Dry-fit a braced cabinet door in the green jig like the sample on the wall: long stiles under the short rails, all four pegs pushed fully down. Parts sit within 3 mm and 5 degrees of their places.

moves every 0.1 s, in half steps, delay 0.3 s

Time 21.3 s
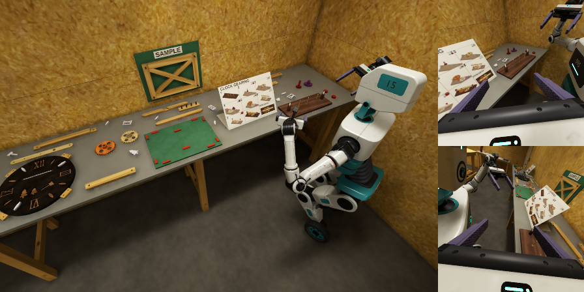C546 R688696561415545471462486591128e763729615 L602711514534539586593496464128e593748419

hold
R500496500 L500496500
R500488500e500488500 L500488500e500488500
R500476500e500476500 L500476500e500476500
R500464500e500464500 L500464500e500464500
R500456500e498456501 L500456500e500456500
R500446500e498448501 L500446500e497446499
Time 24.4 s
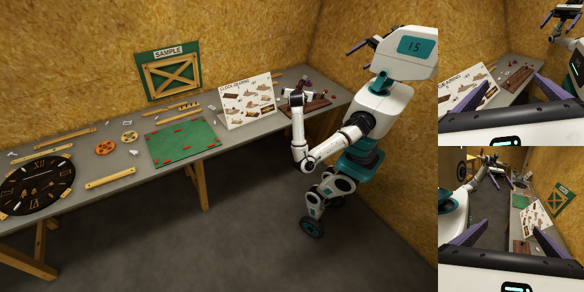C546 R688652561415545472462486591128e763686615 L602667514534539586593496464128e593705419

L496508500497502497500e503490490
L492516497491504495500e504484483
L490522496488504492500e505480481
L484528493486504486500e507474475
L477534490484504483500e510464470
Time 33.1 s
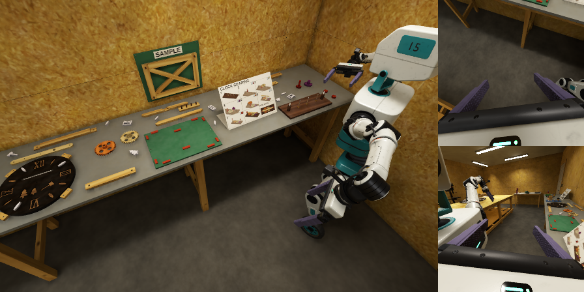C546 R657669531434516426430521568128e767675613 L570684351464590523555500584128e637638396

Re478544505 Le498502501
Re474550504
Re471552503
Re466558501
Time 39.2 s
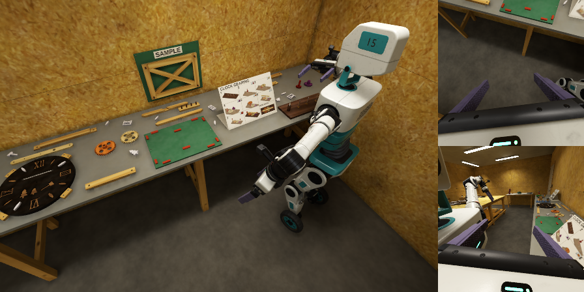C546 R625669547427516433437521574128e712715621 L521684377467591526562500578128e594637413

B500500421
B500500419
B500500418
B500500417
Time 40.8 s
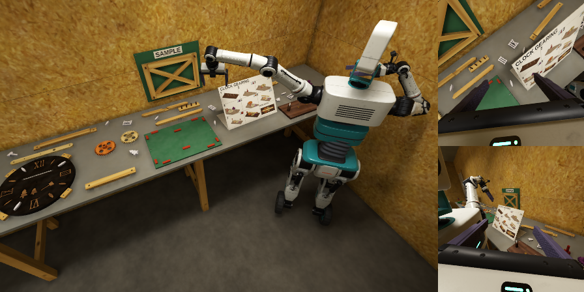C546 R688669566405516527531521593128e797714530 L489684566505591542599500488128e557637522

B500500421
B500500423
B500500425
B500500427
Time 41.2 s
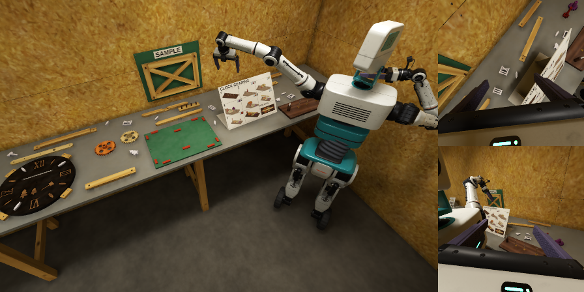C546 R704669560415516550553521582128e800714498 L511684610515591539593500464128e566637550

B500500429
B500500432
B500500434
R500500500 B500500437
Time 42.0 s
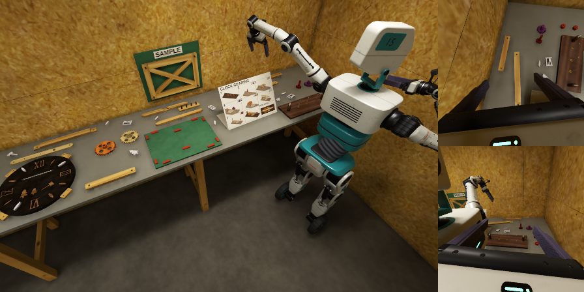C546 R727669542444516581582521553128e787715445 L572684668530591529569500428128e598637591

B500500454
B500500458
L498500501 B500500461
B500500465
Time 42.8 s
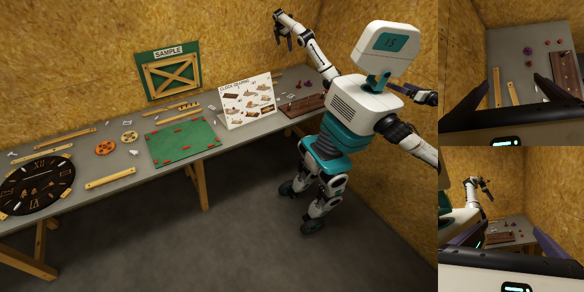C546 R736669525468516593594521528128e767715414 L621684689537591520547500412128e626637608

L498500501 B500500486
R499500503 L496500501 B500500490
B500500494
R500500500
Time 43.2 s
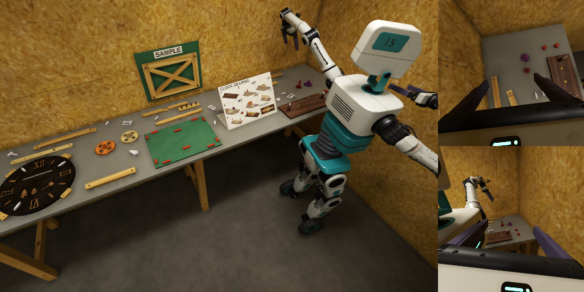C546 R737669521474516595595521522128e760715408 L634684692539591518541500409128e634637611

hold
hold
hold
B498500500
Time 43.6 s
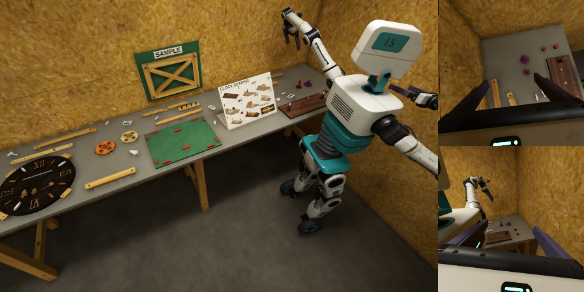C546 R738669520476516596596521521128e759714406 L636684693539591517540500408128e636638612

B490500502
B477500505
B463500509
B452499511
B445499513
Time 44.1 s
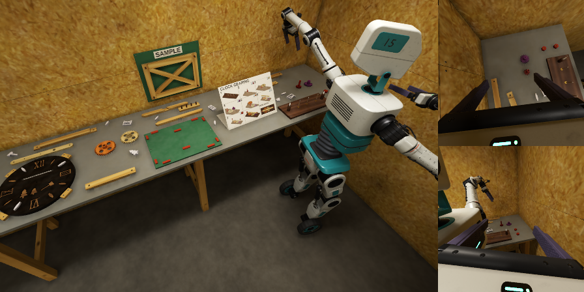C546 R737669520476516596595522521128e757715406 L635684692539591517540500408128e635638612

B441499514
B442500513
B446500512
B454499511
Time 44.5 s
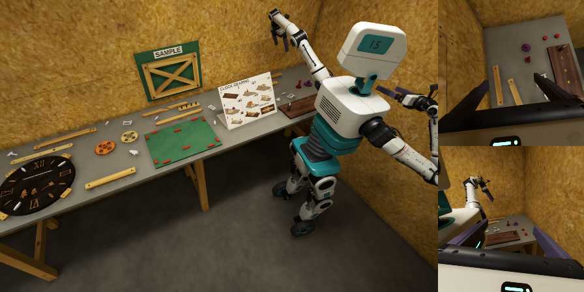C546 R716669518472516595595521524128e741715405 L609684686538591518543500410128e612638606

B465499508
B479500505
B491500503
B492500504
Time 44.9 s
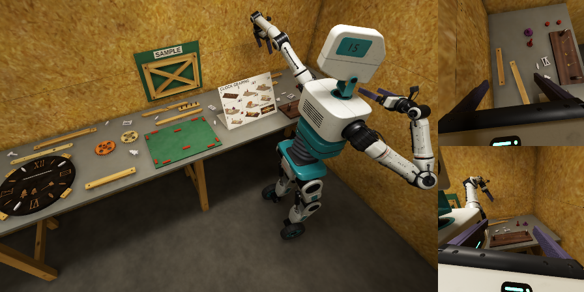C546 R692669514469516594594521527128e721715402 L578684678538590520546500411128e584638598

B480500509
B465500516
B452499522
L493500499 B444499526
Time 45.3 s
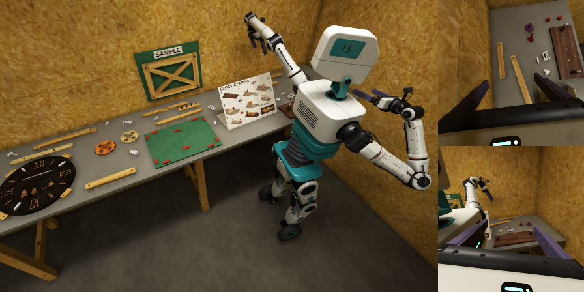C546 R686669513468516593593522529128e716714401 L570684676537591520547500412128e576638596

B440498528
L497500499 B441498527
B446499525
B453499522
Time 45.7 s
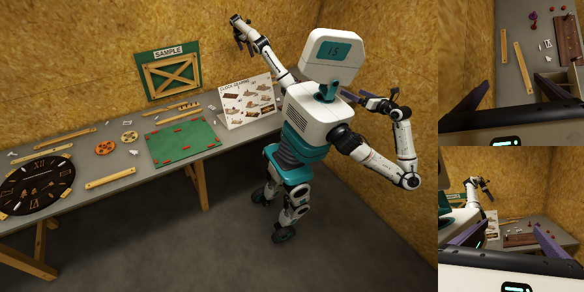C546 R665669511462516591591521535128e703715401 L539684666536591523553500415128e552638587

L505500502 B464499517
B477500511
L507498501
hold
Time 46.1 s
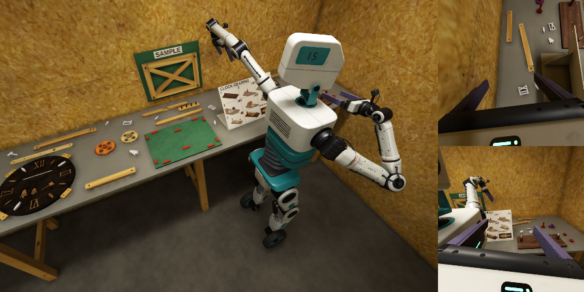C546 R640669506455516588588521542128e687715399 L502684651535590525559500419128e521638573

hold
L500500500
hold
hold
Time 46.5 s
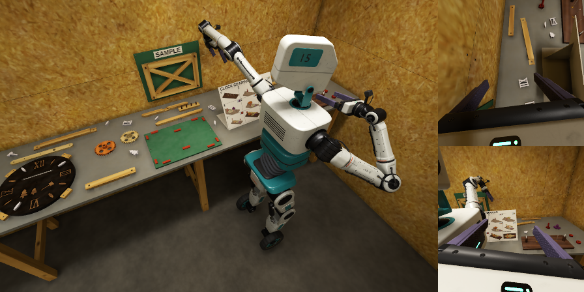C546 R634669505453516587588521543128e683714399 L494684647534590526561500421128e514638569

hold
hold
hold
L527518508500500500495
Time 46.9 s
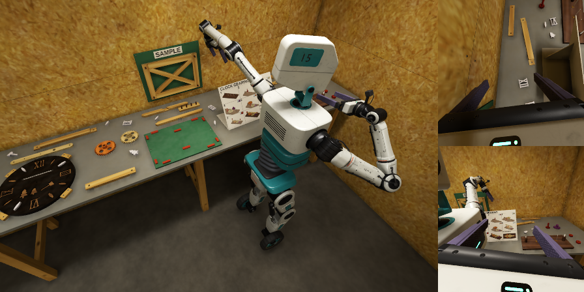C546 R635669505453516587588521543128e683715399 L494684647534590526561500421128e514638569

L558536515500500500488
L578546518
L584552520500500500481
L587554523
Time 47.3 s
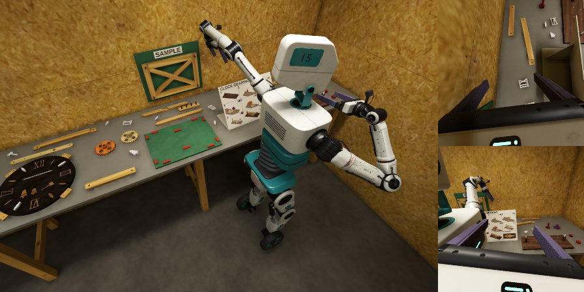C546 R634669505453516587588521543128e683715399 L496686648534590526561500421128e515636568

L587554523500500500494e530482505
L587554523e530486511
L587554523502500499493e528492517
L586554521e525496520
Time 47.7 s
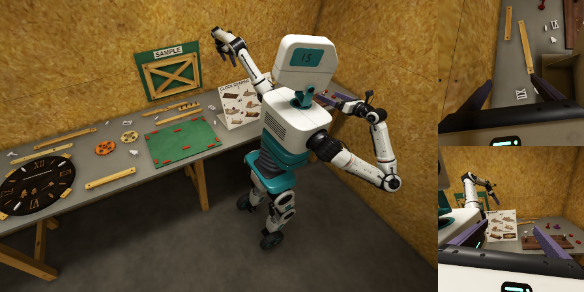C546 R635669505453516587588521543128e683715399 L515697652534591526561500421109e520630566

L586554521499500498493e525502524
L587554523e527506530
L587554523502500499493e530508531
L586554521e531510533
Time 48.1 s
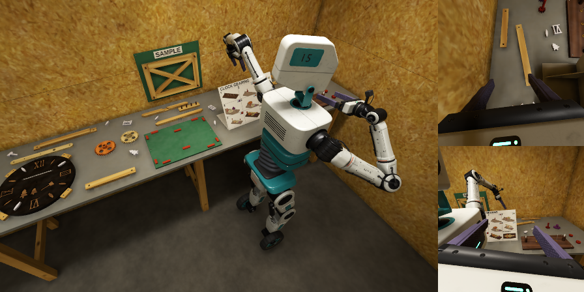C546 R635669505453516587588521543128e683715399 L534709657533591526561500421096e527627569

L586554521502500499493
L587554523
L587554523499500498493
L587554523
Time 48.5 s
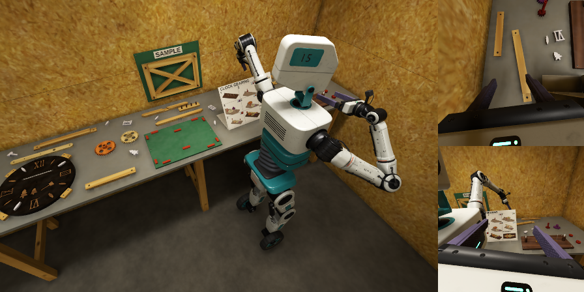C546 R635669505453516587588521543128e683714399 L553722662534591526561500421082e534629576

L585554524502500499494
L580558522
L570564519e542538539
L544568512
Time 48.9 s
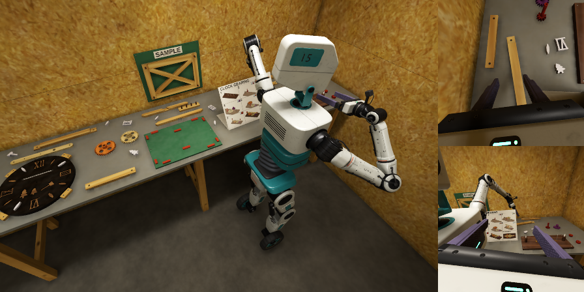C546 R635669505453516587588521543128e683714399 L573734667534591525561499421068e542635586

L517566504
L503538501
L498510501
L500500500
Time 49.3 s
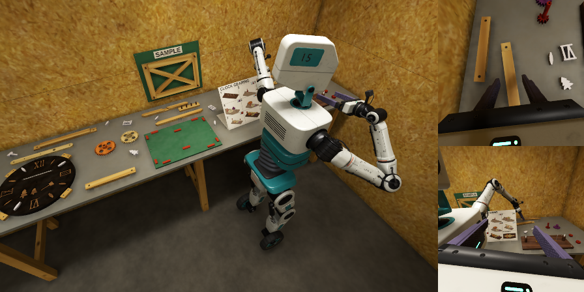C546 R635669505453516587588521543128e683714399 L587748670534591526561500421062e550643594

L500500500
L498504501
L498524505500498500500
L497546508
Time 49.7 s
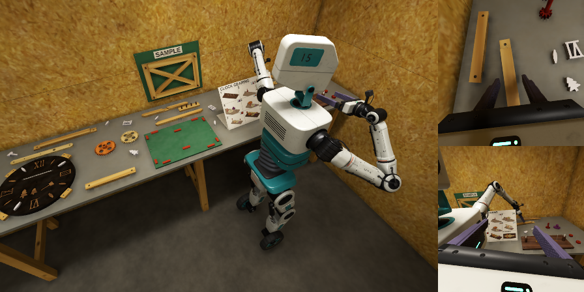C546 R635669505453516587588521543128e683714399 L588753671534590526561500420062e549646596

L498552505500498500500
L499542503
L500522500
hold
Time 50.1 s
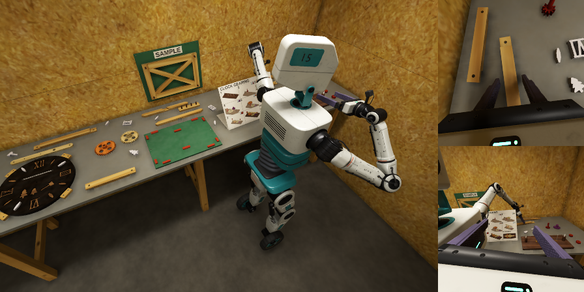C546 R635669505453516587588521543128e683715399 L587758671534590526561500421062e549650598

L500502500
L500502500500500500460
L500502500500500500460
L500502500498500501460
hold
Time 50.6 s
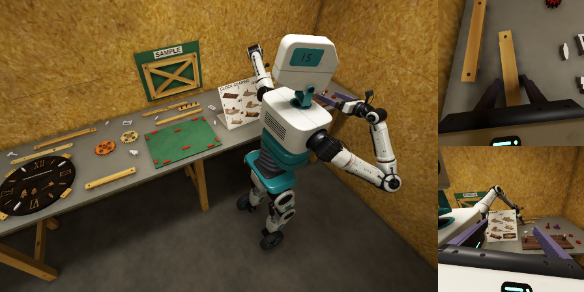C546 R635669505453516587588521543128e683714399 L587764672534590527562500421062e549654599

hold
hold
L502502499499500498460
L503502501500500500490
L502502499500500500490
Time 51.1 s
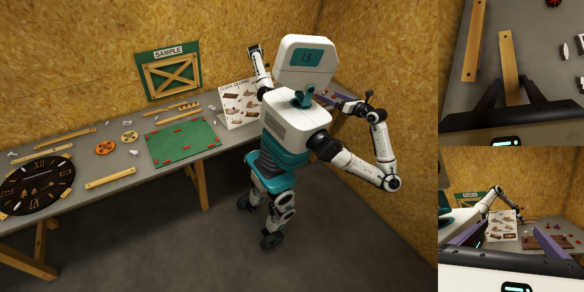C546 R635669505453516587588521543128e683715399 L587764672533591526562500421055e549654600

L500502500500500500490
hold
hold
hold
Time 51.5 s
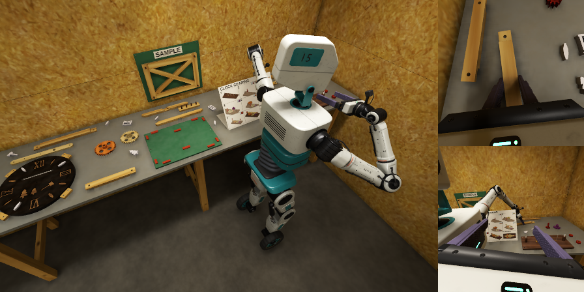C546 R635669505453516587588521543128e683715399 L587764672534590526562500421039e549654599

hold
L500472500
L500438500
L503412501
L504408494e513442469
L514430475e516442465
L521460457e513450467
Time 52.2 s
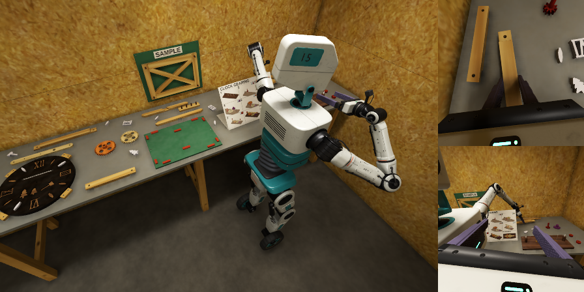C546 R635669505453516587588521543128e683715399 L587755672534590526562500421039e549649598

L515482468
L506494487
hold
hold
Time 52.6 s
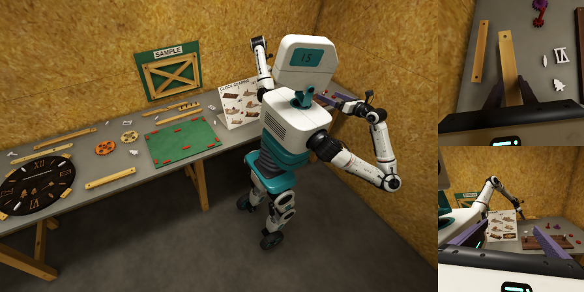C546 R635669505453516587588521543128e683715399 L590743667534590527562500421039e551637590

hold
hold
hold
B496500500
B491500500
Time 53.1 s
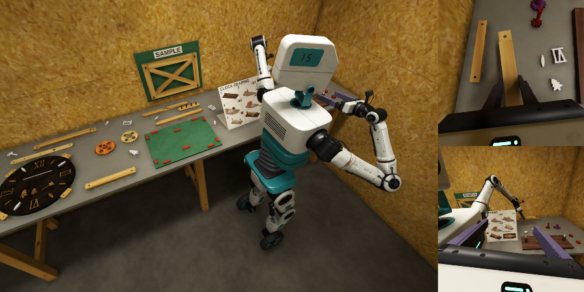C546 R635669505453516587588521543128e683715399 L590742665534590526562500421039e551636589

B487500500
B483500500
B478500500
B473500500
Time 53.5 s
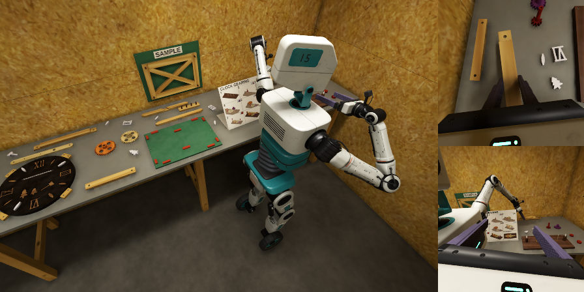C546 R633669504453516587588521543128e681715398 L588742664534590526562500421039e550636589

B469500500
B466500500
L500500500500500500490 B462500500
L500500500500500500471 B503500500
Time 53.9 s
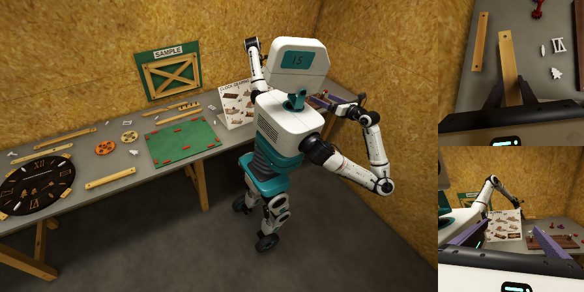C546 R623669499453516587588521543128e673715394 L579742659534590526562500421039e542636585

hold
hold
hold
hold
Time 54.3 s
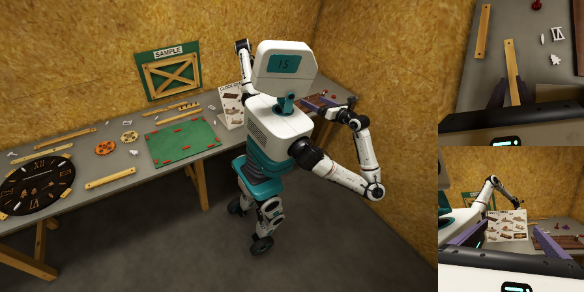C546 R612668494453516587588520543128e661715389 L568741654535590527562500421021e530636579

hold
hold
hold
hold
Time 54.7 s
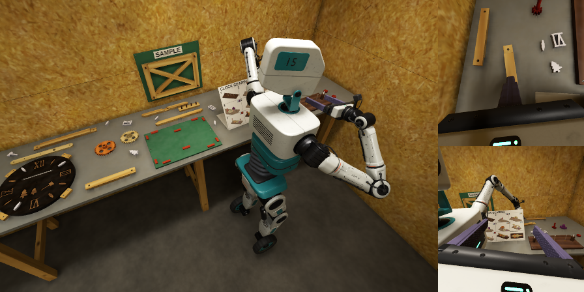C546 R618669497453516587588521543128e668715392 L574742657534590527562500421000e537636582

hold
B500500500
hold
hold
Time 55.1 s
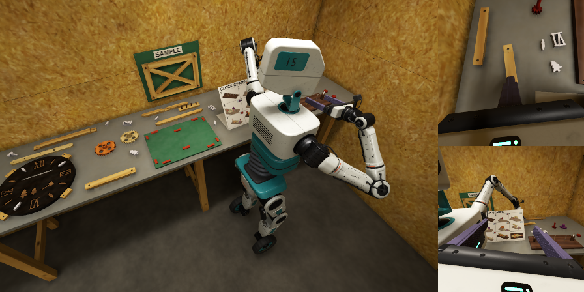C546 R619669497453516587588521543128e667715391 L574742657534590526562500421000e536636582

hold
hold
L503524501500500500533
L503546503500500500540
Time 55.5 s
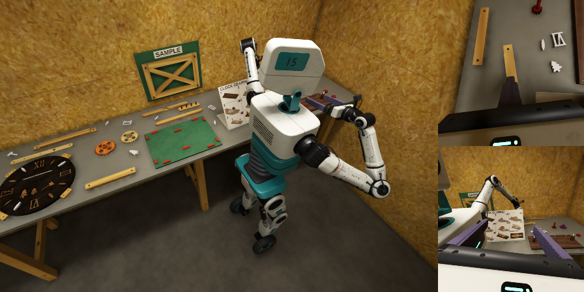C546 R619669497453516587588521543128e667715391 L575742657534590526562500421000e536636582

L503552503498500501540
L503544503500500500540
L502526499500500500540
L502508499500500500540
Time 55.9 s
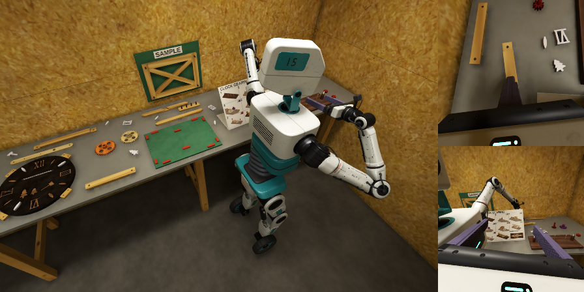C546 R619669497453516587588521543128e667715391 L575749658534591526562500421000e536639584

L500498500500500500523
hold
L500500500
hold
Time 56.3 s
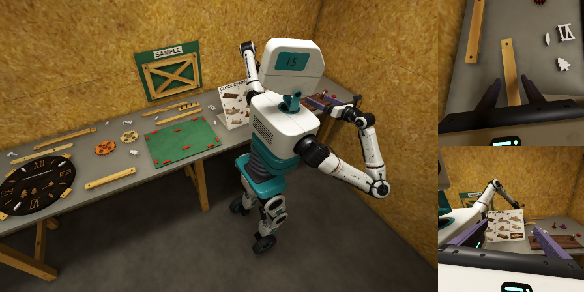C546 R619669497453516587588521543128e667715391 L576753658533591526562500421063e536643586

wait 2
L500522500
L500546500
L500554500
L501546502
L500526500
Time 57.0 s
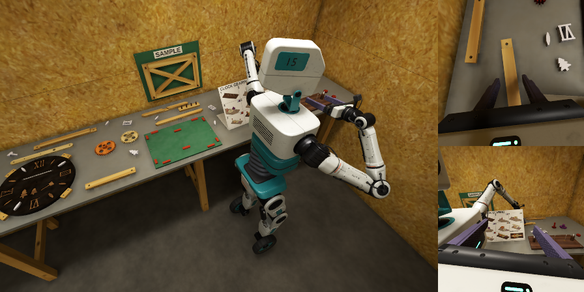C546 R619669497453516587588521543128e667715391 L576755658533591526562500421063e536644587

hold
hold
L500504500500500500460
L500504500500500500460
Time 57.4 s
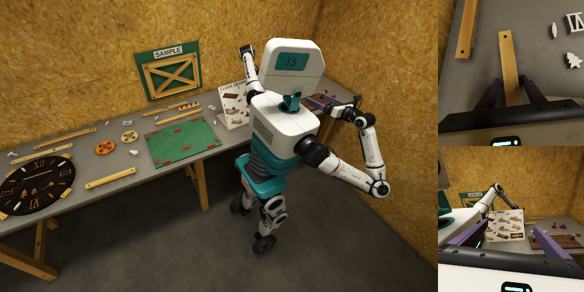C546 R619669497453516587588521543128e667714391 L576764658533591526562500421063e535650590

L500502500500500500460
L500504500500500500460
L500504500500500500461
hold
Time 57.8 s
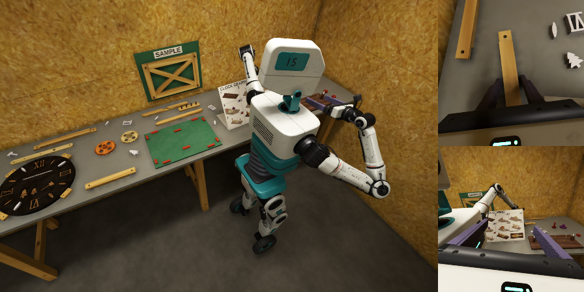C546 R619669497453516587588521543128e667715391 L576764658533591526562500421044e535650590

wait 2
L501480502
L501454502
L502428499
L501420497e510452472
L500426500e511456474
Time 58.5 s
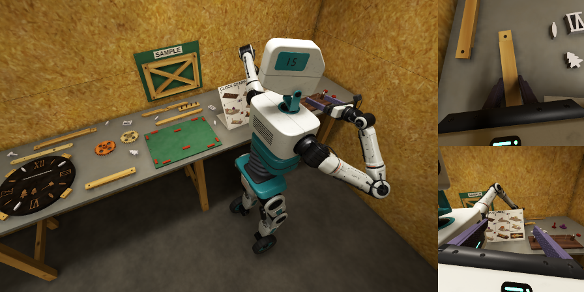C546 R619669497453516587588521543128e667715391 L576763658533591526562500421039e535649590

L500438500e508466477
L500462500e504482488
Le503496497
hold
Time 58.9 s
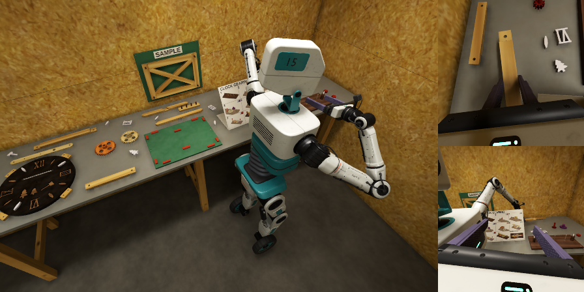C546 R619669497453516587588521543128e667715391 L576747658533591527562501421039e536639584

hold
hold
B498500500
B493500500
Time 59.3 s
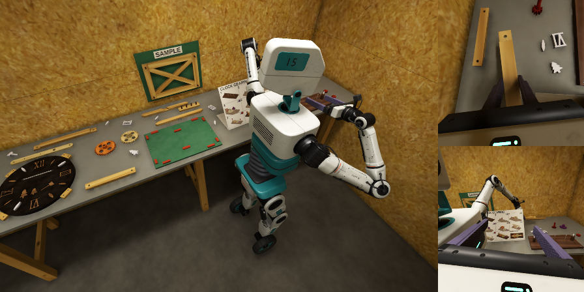C546 R619669497453516587588521543128e667715391 L576742658533591526562500421039e537636582

B488500500
B484500500
B479500500
B474500500
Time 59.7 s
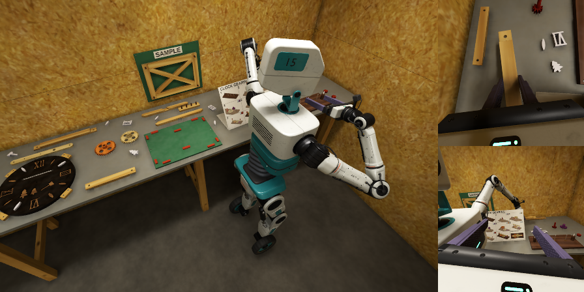C546 R617669496453516587588521543128e666715391 L574743657533591526562500421039e536636581

B470500500
B466500500
B461500499
B457500499
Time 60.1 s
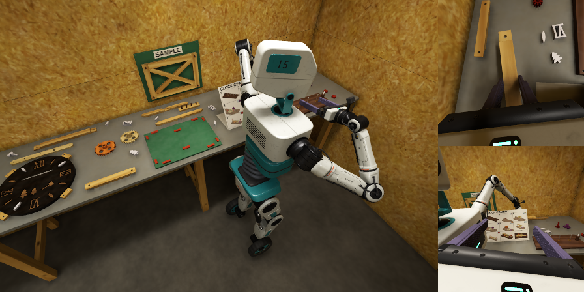C546 R608669492453516587588521543128e658715387 L565742653533591526562501421039e528636577

B454500500
B450500500
B447500500
B443500500
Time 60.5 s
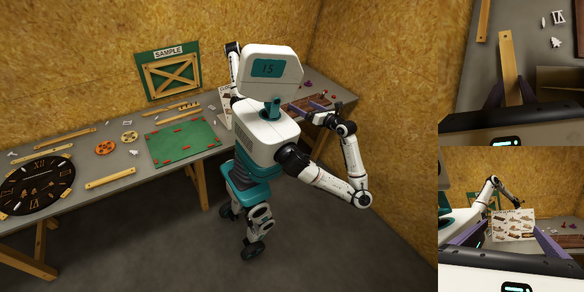C546 R592669484453516587588521543128e643715379 L550742645533591526562500421039e513636570

B440500500
B438500499
B436500499
B433500500
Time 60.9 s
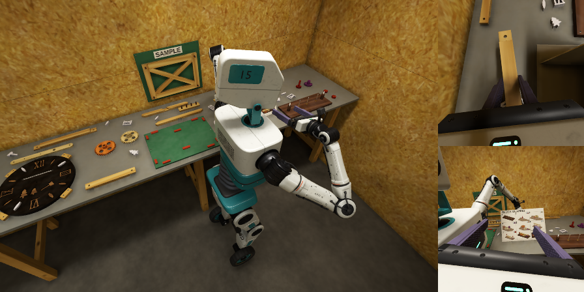C546 R571669473453516587588521543128e622715369 L528742634533591526562501421039e492636560

B431500500
B429500500
B428500499
B427500499
